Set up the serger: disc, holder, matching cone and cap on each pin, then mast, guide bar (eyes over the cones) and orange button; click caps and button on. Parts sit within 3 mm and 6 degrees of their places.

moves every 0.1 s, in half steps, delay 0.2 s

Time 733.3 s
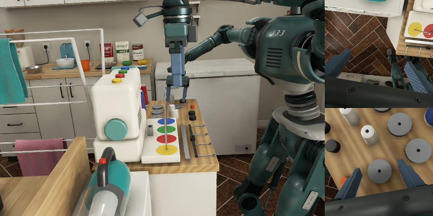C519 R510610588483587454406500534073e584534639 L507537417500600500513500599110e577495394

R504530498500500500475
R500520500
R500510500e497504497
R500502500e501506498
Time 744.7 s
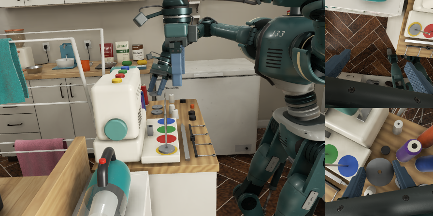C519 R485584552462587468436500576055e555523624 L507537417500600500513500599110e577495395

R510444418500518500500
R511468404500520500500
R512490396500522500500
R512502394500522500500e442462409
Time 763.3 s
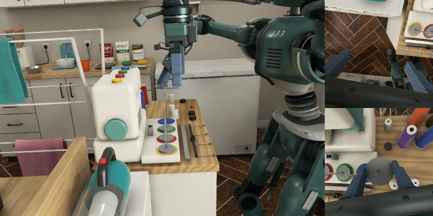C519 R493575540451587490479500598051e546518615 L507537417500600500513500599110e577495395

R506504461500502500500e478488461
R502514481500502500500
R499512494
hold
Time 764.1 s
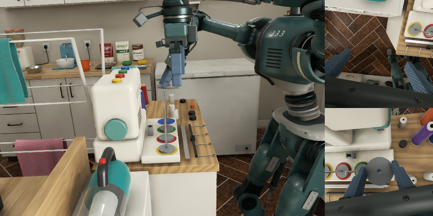C519 R495571526451587492483500598051e538513603 L507537417500600500513500599110e577495395

R504526501
R502522501
R500522500
R500528500
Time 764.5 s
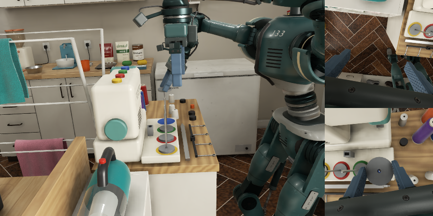C519 R496575526451587492483500598051e537515603 L507537417500600500513500599110e577495395

R500546500
R500564500
R500580500e488534490
R500588500e488538490
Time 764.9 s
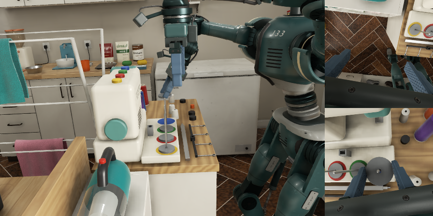C519 R496583526451587492483500598051e536518603 L507537417500600500513500599110e577495395

R500586500e489542494
R500578500e491542492
R501560498e492530491
R501540498499500502522
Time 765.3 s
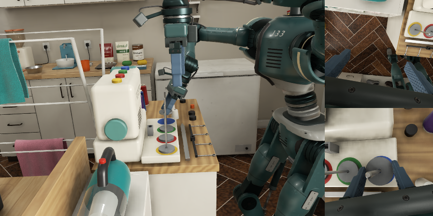C519 R496601526452587491483500598051e534527601 L507537417500600500513500599110e577495395

R500520500
hold
hold
hold
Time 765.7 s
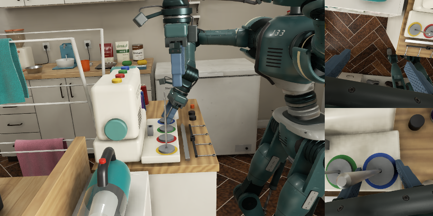C519 R496609525451587491482500598071e533532599 L507537417500600500513500599110e577495394

R510490503
R521478509
R533468529501498498500
R538464552501496498495
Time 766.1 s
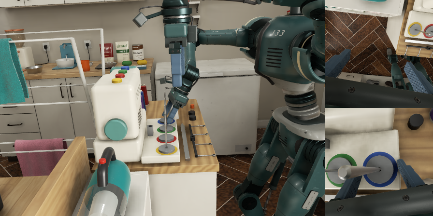C519 R497608526451587491482500598073e533532600 L506537417500600500513500599110e577495394

R527476578500496500500
R513492595501494498495e575492589
R504500603501494498500e584496584
R504500603501494498495e594502581
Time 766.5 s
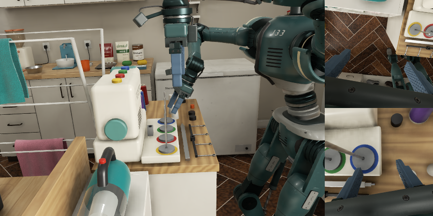C519 R503602539452587490480500598064e541529612 L507537417500600500513500599110e577495394

R504500603501494498500e597506571
R504502603501494498495
R504502603501494498500
R504502603501494498495
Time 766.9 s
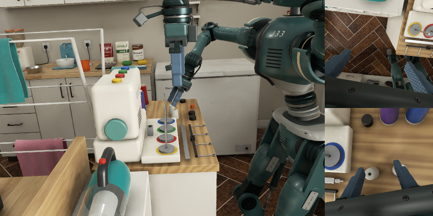C519 R504602561453587488475500597055e560529629 L507537417500600500513500599110e577495395

R504502603500494500500
R502502605500494500500
R504502603501494498500
R502502602501494498500
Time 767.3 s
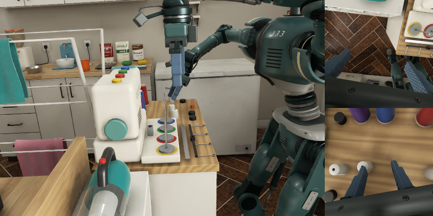C519 R504602583454588486471500596049e581534638 L507537417500600500513500599110e577495395

R503502598501494498500
R502500589501494498500e543516501
R503500567e526512500
R502500542500496500500e516508500
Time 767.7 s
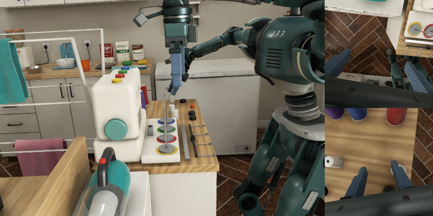C519 R505602604455588484467500594049e596537641 L507537417500600500513500599110e577495395

R501502521e506504499
hold
hold
hold
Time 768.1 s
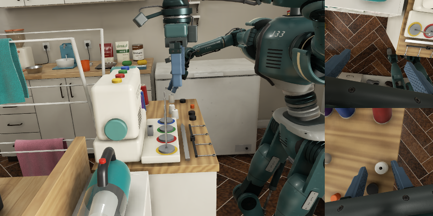C519 R505603612456588483465501594049e600539641 L507537417500600500513500599110e577495395

R498508499
R498520499503502500500
R497532500
R500536500
R500532500
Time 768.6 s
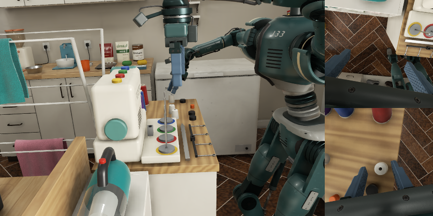C519 R505604612456588484465500594049e599539641 L507537417500600500513500599110e577495395

R500524500500500500475
R499514502
R500508500
hold
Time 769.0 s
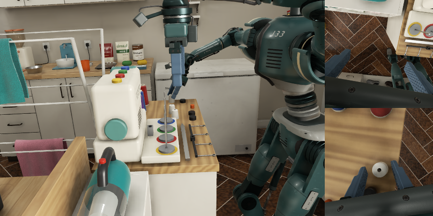C519 R504611612456588485466499594045e597538641 L507537417500600500513500599110e577495395

hold
hold
R500500500500500500492
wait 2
R500484497500500500505
R500468487
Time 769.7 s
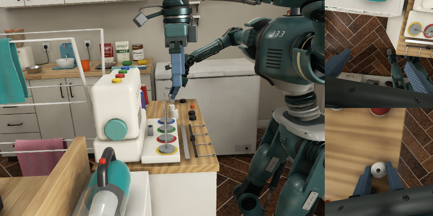C519 R504612612456588485466499594029e597538641 L507537417500600500513500599110e577495395

R500458459500502500505
R500458428
R499462403500502500500
R499468393500504500500
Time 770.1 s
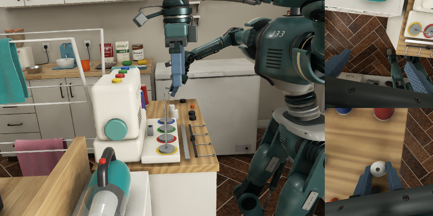C519 R505606608456588485466499594028e597538641 L507537417500600500513500599110e577495395

R499472391
R497472389500504500500
R500472389498504499500
R500472389497504500500e408470467
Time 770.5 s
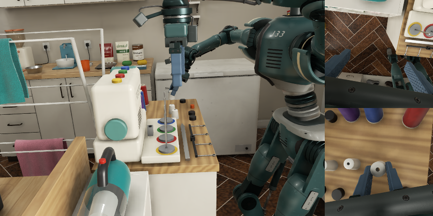C519 R505599587455588486468499595028e587535640 L507537417500600500513500599110e577495395

R499472391
R499472391500504500500
R500474389
R500472389500504500500
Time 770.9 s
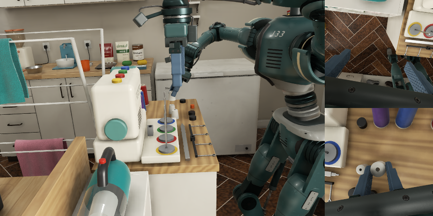C519 R505593563455588487471499596028e568529633 L507537417500600500513500599110e577495395

R500470389499504502500e409466418
R500472389497504500500e417466409
R499470391497504500500e428468405
R500472392500504500500
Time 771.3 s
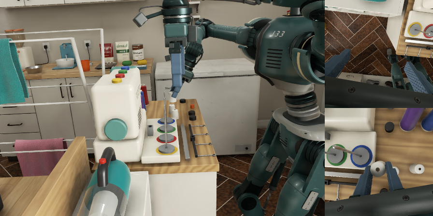C519 R505587540455588488474499596028e547523618 L507537417500600500513500599110e577495395

R500472389500504500500
R500472389 L500498500500502500500
R502472390499502502500
R500472392499504502500e474478389
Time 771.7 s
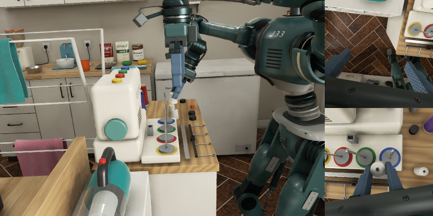C519 R505581516454588490477499597028e533517596 L507537417500600500513500599110e577495395

R502472390
R500470389500502500500
R502472390498502499500
R497472392498504499500
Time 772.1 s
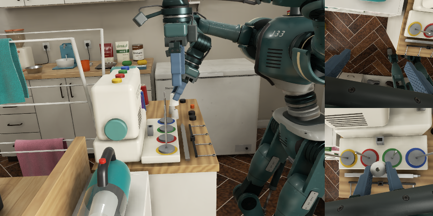C519 R505575493454588491479499598028e527513572 L507537417500600500514500599110e577495395

R487474399499504502500
R472476410
R460484442
R455492473
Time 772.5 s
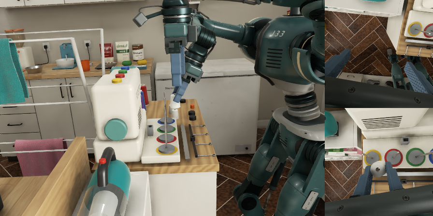C519 R505569470454589492482500598028e528512549 L507537417500600500514501599110e577495395

R464498494
R480500499
R492500501
R497500500500502500500
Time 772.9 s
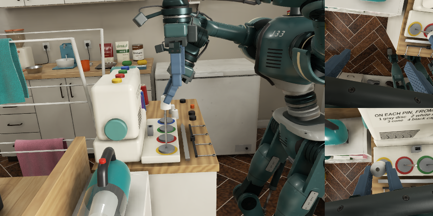C519 R497567462454588492482500598028e530514541 L507537417500600500514500599110e577495395

R499500502
hold
hold
R502510501
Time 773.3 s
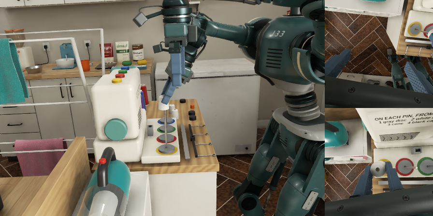C519 R496567462454588492483500599028e530514541 L507537417500600500514500599110e577495395

R503520503
R503524503
R502522501
R500522500
R500524500
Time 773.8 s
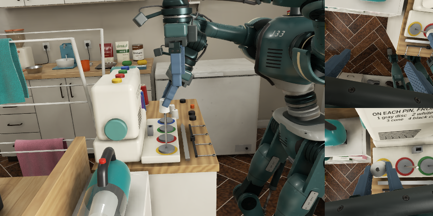C519 R496571462454588492483500599028e529516541 L507537417500600500514500599110e577495395

R500540500
R500558500
R500576500
R500584500
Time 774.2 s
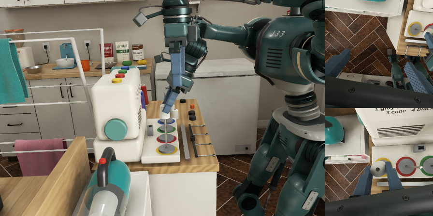C519 R496577462454588492483500599028e529519541 L507537417500600500514500599110e577495395

R500582500
R500574500
R500556500
R501538498501498498521e502516491
